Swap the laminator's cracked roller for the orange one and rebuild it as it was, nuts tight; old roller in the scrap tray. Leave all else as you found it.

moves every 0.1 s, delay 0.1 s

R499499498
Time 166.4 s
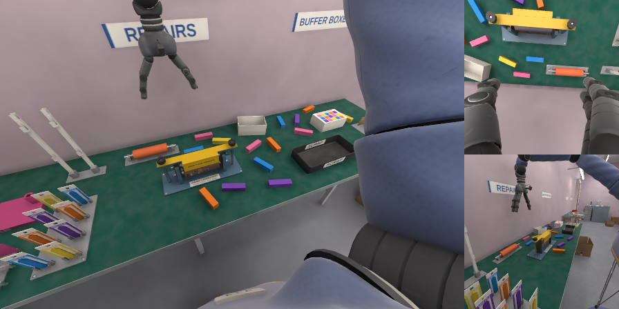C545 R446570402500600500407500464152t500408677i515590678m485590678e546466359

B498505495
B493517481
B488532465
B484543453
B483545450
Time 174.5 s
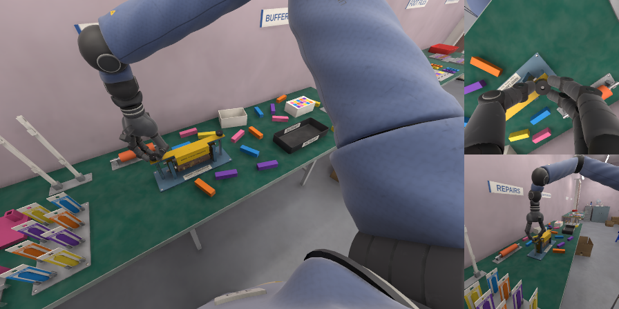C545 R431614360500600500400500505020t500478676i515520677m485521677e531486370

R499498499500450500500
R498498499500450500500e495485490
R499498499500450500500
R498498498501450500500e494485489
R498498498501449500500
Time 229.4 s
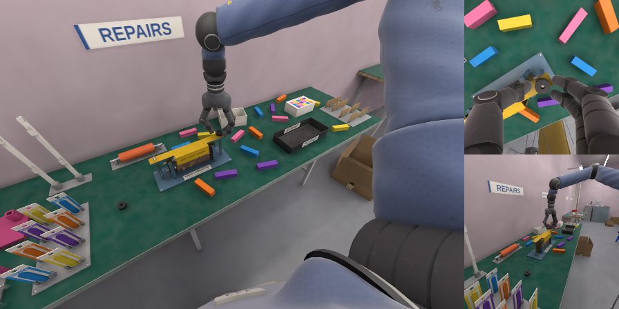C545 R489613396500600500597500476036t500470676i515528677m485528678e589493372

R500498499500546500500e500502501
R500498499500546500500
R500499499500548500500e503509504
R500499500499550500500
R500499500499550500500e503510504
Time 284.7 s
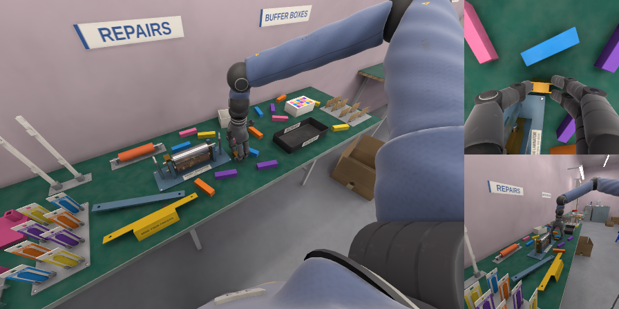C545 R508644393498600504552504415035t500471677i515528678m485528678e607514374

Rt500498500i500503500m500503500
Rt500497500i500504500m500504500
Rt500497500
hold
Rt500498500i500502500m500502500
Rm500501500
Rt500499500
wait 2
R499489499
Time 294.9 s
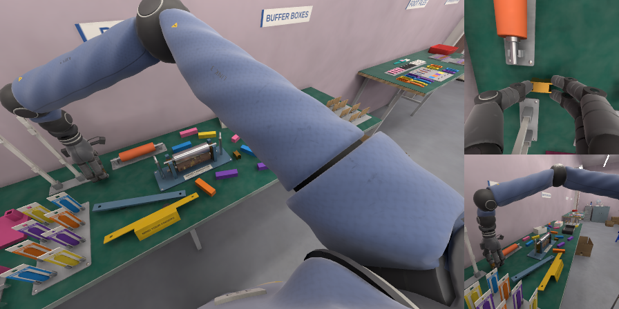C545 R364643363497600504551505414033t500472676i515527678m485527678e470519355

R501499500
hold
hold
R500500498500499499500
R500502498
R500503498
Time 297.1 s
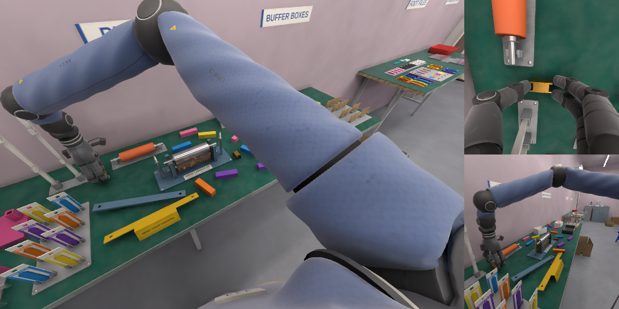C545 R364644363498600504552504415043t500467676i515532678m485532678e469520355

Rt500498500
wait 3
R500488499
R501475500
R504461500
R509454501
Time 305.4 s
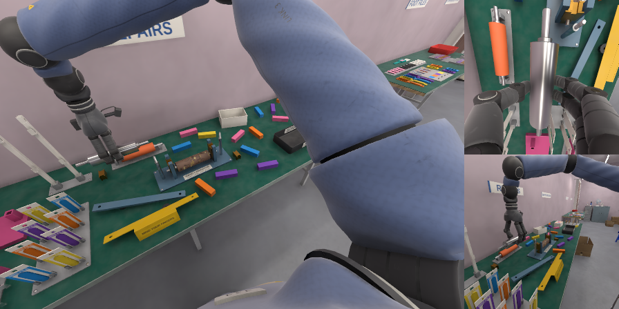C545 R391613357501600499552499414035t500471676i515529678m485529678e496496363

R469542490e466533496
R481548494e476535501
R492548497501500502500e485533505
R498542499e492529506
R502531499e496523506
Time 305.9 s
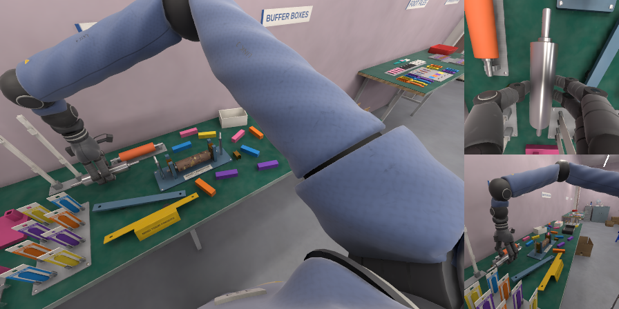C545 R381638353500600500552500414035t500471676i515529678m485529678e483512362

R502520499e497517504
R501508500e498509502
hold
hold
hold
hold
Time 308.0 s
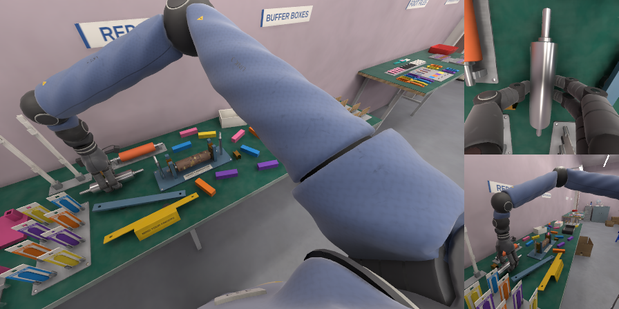C545 R381646354500600500552500414035t500471676i515529678m485529678e482518363

R500496499
hold
hold
hold
hold
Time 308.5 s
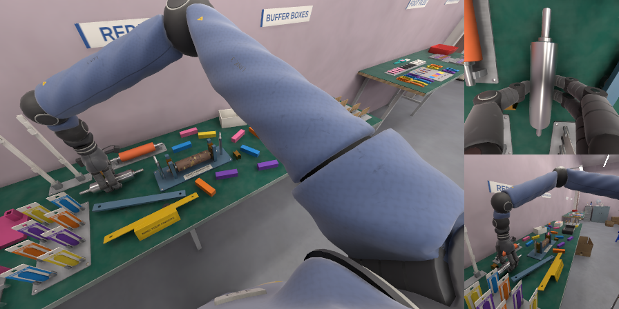C545 R381646354500600500552500414036t500471676i515529678m485529678e482518363

hold
R501499499t500521493i500483495m500482495
Rt500507498i500494499m500494499
Rt500499500i500501500m500501500
Rt500498500i500502500m500502500
Rt500498500i500503500m500503500
Rt500497500i500504500m500504500
Rt500494500i500506500m500506500
Rt500493500
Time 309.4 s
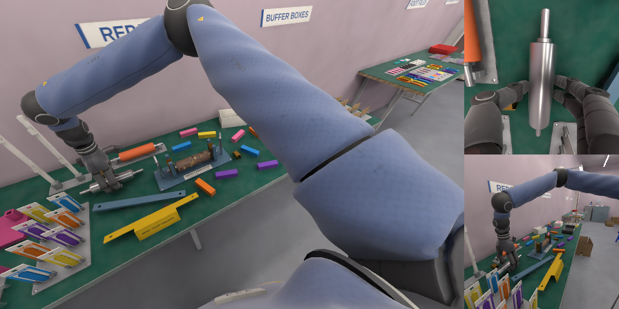C545 R381646354501600500552500414047t500465676i515534678m485534678e482518364

Rt500496500
Rt500499500
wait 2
R500487499
R500475499
R500465500
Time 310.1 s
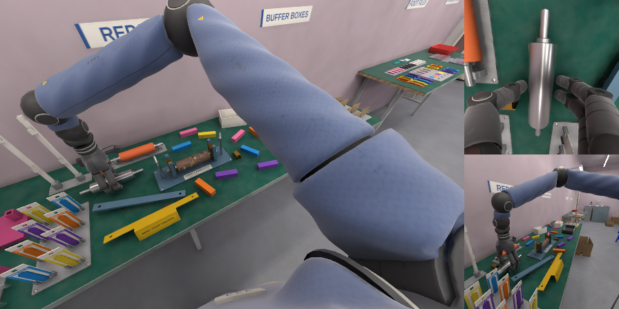C545 R381643354500600500552500414053t500461676i515537678m485537678e483515363

R502461500
R507455502499503499500
R513450505498506499500t500504500i500496500m500495500e517473499
R527453512497512497500t500512500i500488500m500488500e526474504
R540460516495517495500i500488500m500488500e532470504
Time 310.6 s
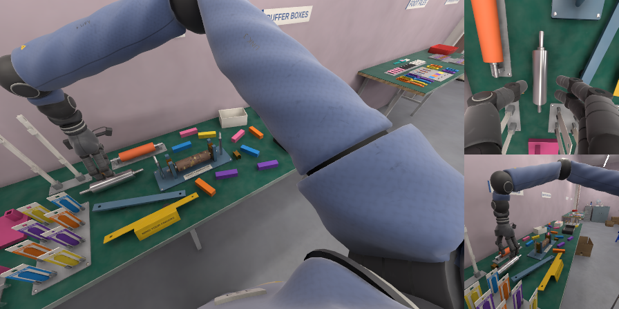C545 R386621355501600498546498411049t500463676i515535678m485535678e492501363

R554472522493523493500t500502500i500498500m500498500e540477510
R563482526493527492500t500511497i500491498m500491498e544478510
R568490528493529490500t500503499i500497499m500497499e546487513
R570491529493530489500t500513496i500489497m500489497e543485508
R570493529494530488500t500498502i500501501m500501501e540489508
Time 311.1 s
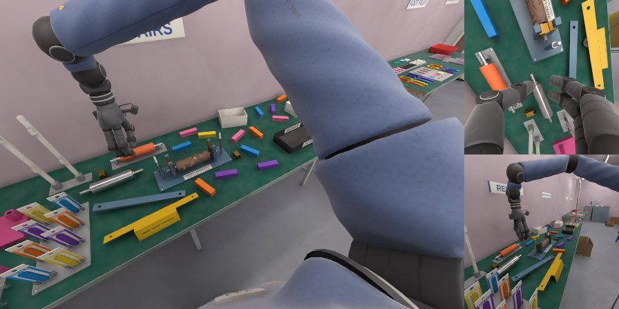C545 R416610368509598485502485401024t500476675i515523677m485523677e515490369

R570492529495530487500t500504499i500496499m500496499e535487504
R570493528495529485500t500495503i500504502m500504502e530488501
R570492528496528485500e526490500
R568493528497527484500e518487496
R566494528498527483500m500502500e511487495
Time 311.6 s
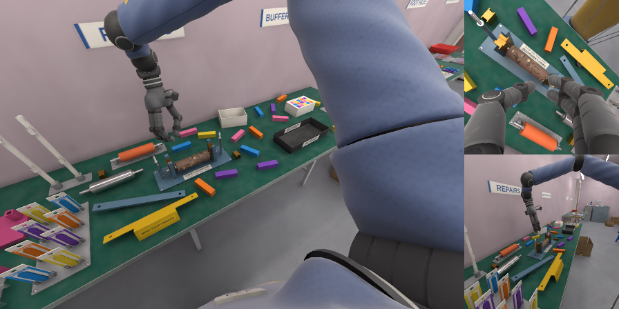C545 R452605382519593469449482416025t500476677i515523678m485523678e534483369

R557501523498523484500t500499500e501490494
R548511519499518487500e498499499
R534522513499512490500
R522529508500508493500
R511530503500504496500
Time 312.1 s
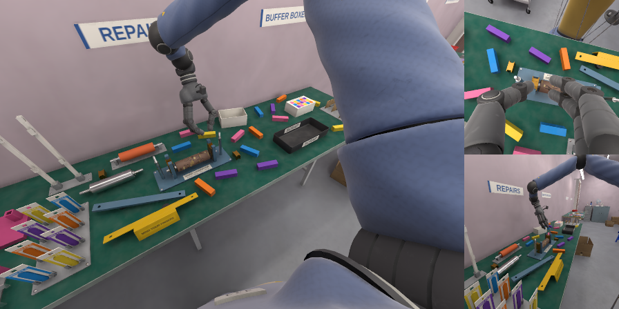C545 R477611392526587458421494439027t500474677i515524678m485524678e537484371

R505523501
R501512499501500499500
hold
hold
hold
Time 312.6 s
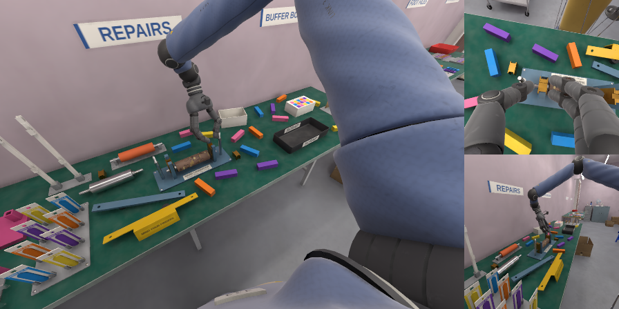C545 R479619393527586458419497441027t500474677i515524678m485524678e537489373

hold
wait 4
R499498498
R498499498
R499499498
hold
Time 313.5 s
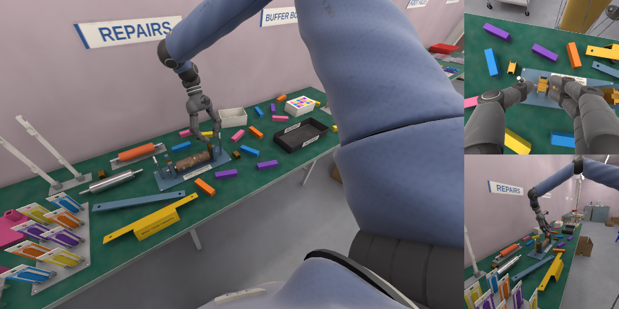C545 R479619393527587458420497441027t500474677i515524678m485524678e537489373

hold
R498506498
R496513497
R497518497
R499517498e494513506
R500516499500501500500e495512505
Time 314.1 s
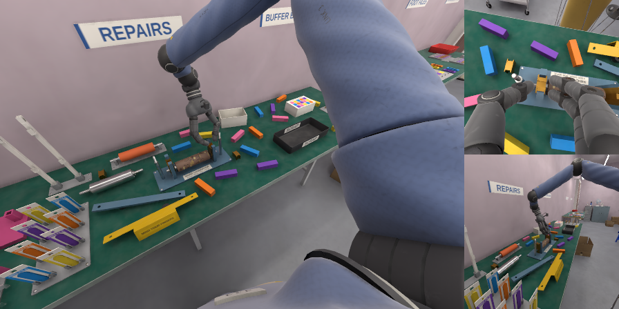C545 R478625393528586458420497441027t500474677i515524678m485524678e536493375

R499514498e496512505
R500508498e498510504
R500502499
hold
Rt500505500i500496500m500496500
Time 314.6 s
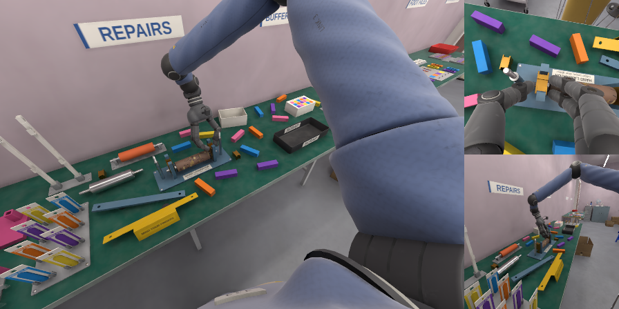C545 R478630393527586457419497441027t500474677i515524678m485524678e536496376

Ri500495500m500495500
Rt500505500i500495500
Rt500501500i500499500m500495500
Rt500502499i500498499m500499500
Rt500508497i500493497m500496498
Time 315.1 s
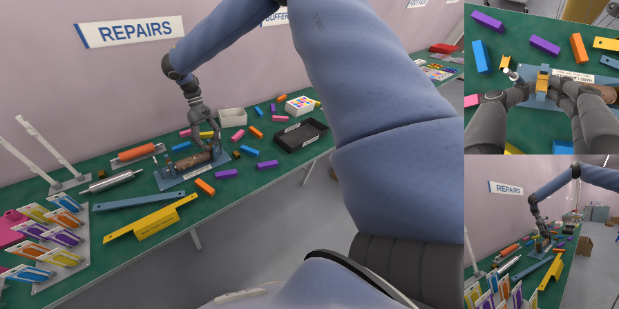C545 R478630393527586458419497441019t500478677i515521679m485519678e536496376

Rt500515495i500488496m500491497
Rt500518493i500485495m500488496
Rm500488496
Rt500517493i500485495
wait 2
R499488499
R499479499
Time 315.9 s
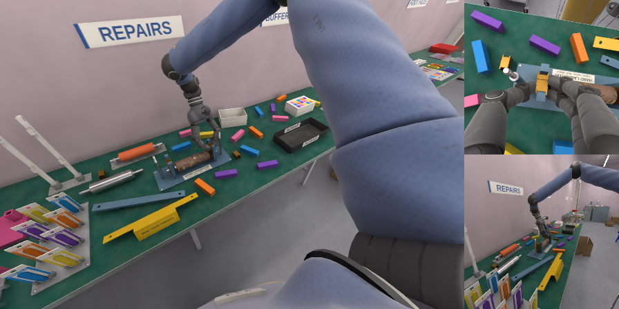C545 R478629392527586457419497441016t500480676i515520678m485518678e536495376

R499472499
R500470499
R499468499
R499468499
R501468498500499499500e493481488
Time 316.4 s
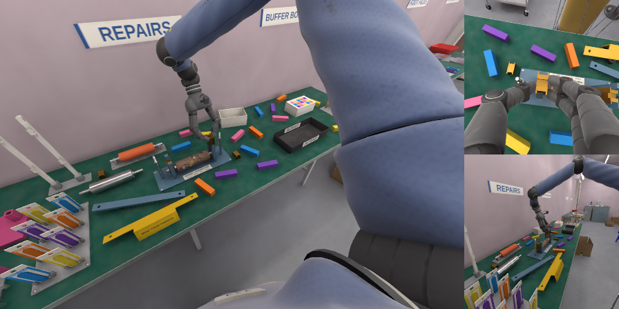C545 R478615392527587458419496442016t500480676i515519678m485518678e537486371

R504468496500497500500e495479487
R511475490500495500500e503480489
R518485485500493500500e510484492
R527497479501489500500e519488494
R534508473501485501500e525491496
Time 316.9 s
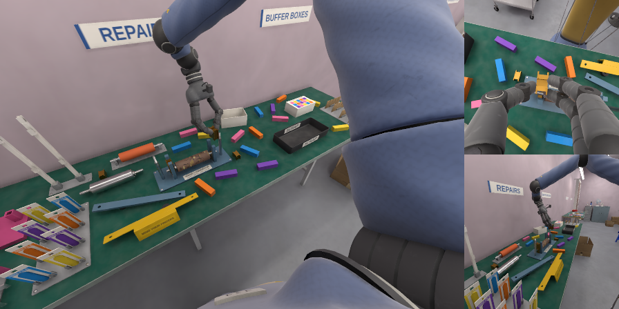C545 R486605387531587462426497433016t500480676i515519678m485518678e543476366

R543515466500482501500e529492497
R548519461500480500500e529493497
R549522460500479499500e525496498
R546524462500480499500e519501500
R538531469499483499500e511509506
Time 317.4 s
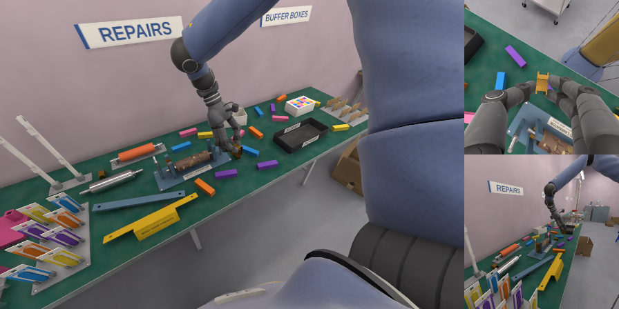C545 R510617369542587476454497411016t500480676i515519678m485518678e557472364

R529537476499487499500e510525517
R518538485499493499500e509539524
R510536491499496499500
R503528496
R500518497
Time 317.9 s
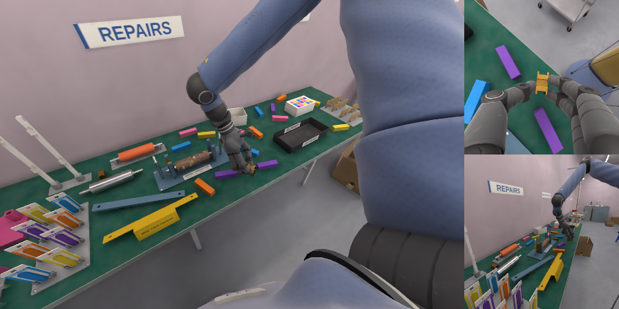C545 R520636362546586480467496406016t500480676i515519678m485518678e559486373

R499508498
hold
R499499499
hold
R499498499
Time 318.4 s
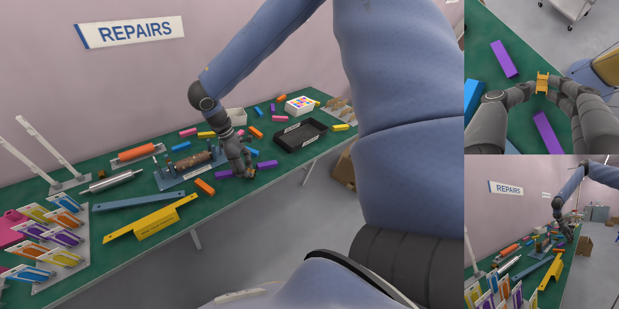C545 R520639362546586480467496406016t500480676i515519678m485518678e559489374

hold
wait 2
R500499499501501500500
R500501499501502500500
R500503498502503500500
R499503498502503500500
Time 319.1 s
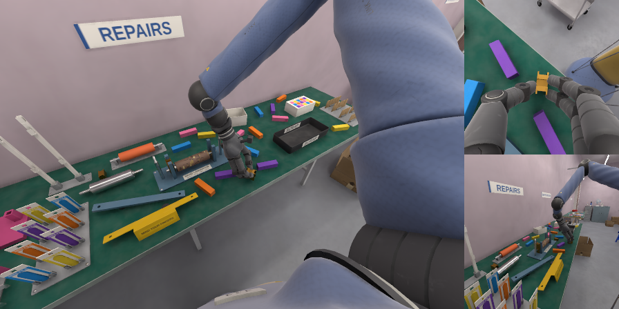C545 R520640362546587480464498407016t500480676i515519678m485518678e560490375

R499503498
R500502499501501500500
R499498499500500500500
R500497498500500500500
hold
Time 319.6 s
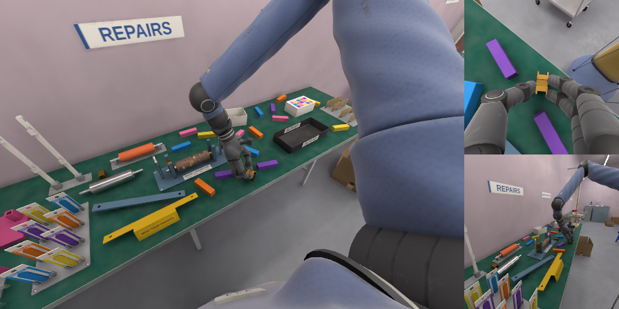C545 R520641362545587481463499407016t500480676i515519678m485518678e560490375

R500498499
hold
hold
R500499499t500515494i500487495m500489496
Rt500507497i500494498m500495498
Rt500499500i500501500m500501500
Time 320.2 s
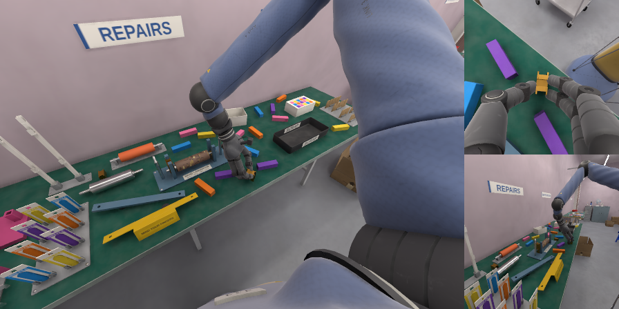C545 R520641362545587481463499407016t500480676i515519678m485518678e560491375

Rt500498500i500502500m500502500
Rt500498500i500503500m500503500
Rt500497500i500504500m500504500
hold
Ri500502500
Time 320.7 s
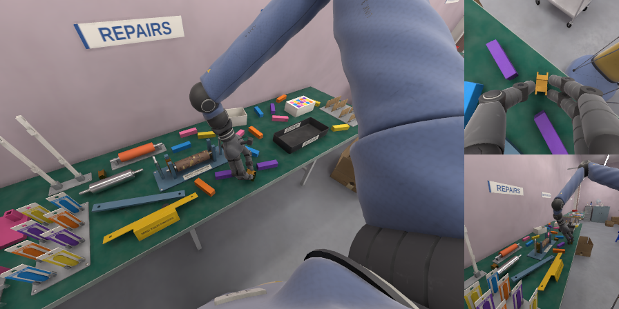C545 R520641362545587481463499407025t500476677i515524678m485523678e560491375

Rt500499500
Rm500501500
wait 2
R499488499
R499476499
R498466499
R496462499499498501500e507476486
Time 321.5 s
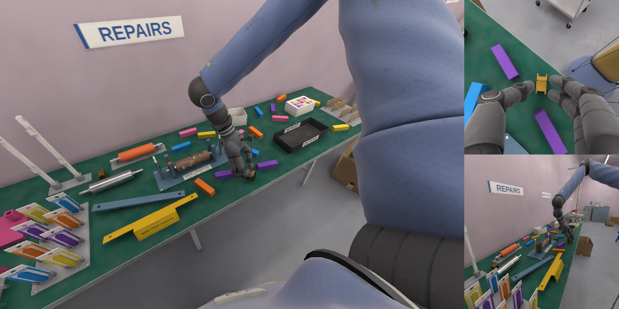C545 R520633362545587481463499407027t500475677i515524678m485524678e563485372

R487462500494491503500e499476486
R476466501489483505500e490480488
R462475503483474509500e478487492
R451484504479466512500
R444488505476460515500
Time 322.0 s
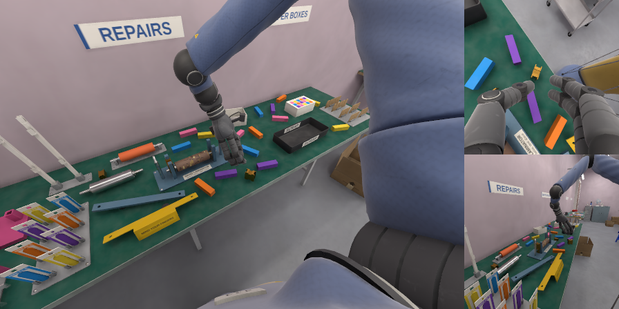C545 R504618363541588476500474403027t500475677i515524678m485524678e556475366

R442490504476459516500e459498497
R442490504477458518500e459497494
R442490504477458519500e459497493
R442490504478458520500e459498492
R442491504478458521500e458499491
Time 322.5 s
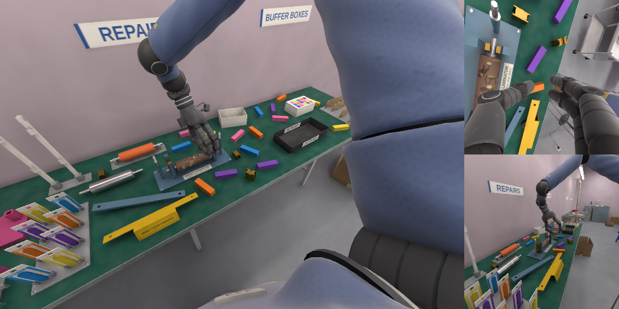C545 R474613366535588467573453451027t500475677i515524678m485524678e533473362

R443491504479459522500e459499489
R443491504480459523500e460502490
R446493504483462523500e469515501
R451498503485466521500e476525510
R464509503488474516500e482532515
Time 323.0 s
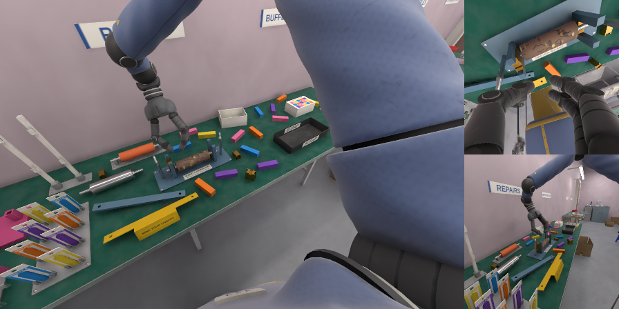C545 R445610368527587459595483526027t500475677i515524678m485524678e514477360

R475518501492482512500e485530514
R486522499496490507500e491525512
R494518499499496503500
R498511498500499501500
hold
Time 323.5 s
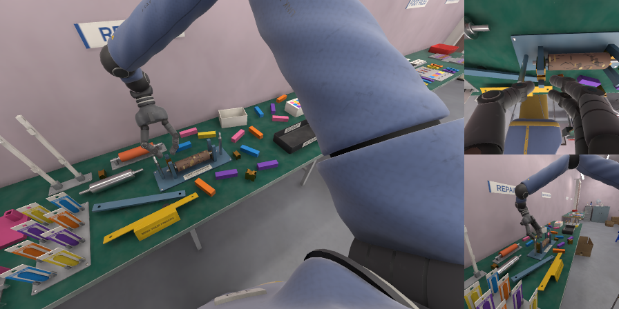C545 R438619368525586456590496544027t500475677i515524678m485524678e509487364

R500499499
hold
hold
hold
hold
R499506498
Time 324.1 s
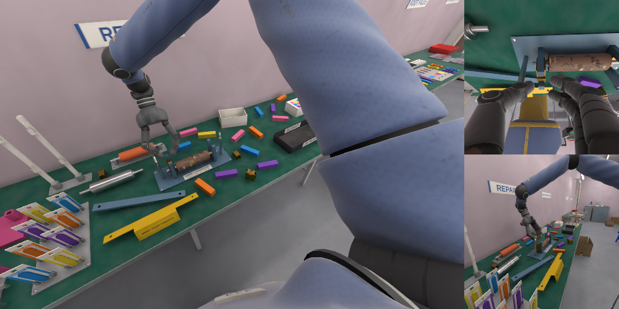C545 R438619369525586456590497544027t500475677i515524678m485524678e510487364

R499513497
R499517497
R500517498e499520510
R500516499e501524513
R500515499e500521511
